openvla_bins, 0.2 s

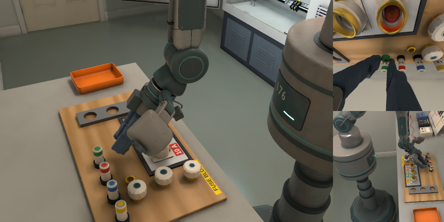R -104 79 724, -57 73 37, 7 49 -87, 20. Camera 566, 0 -80 -60

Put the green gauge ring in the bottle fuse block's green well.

147 99 139 128 137 135 44
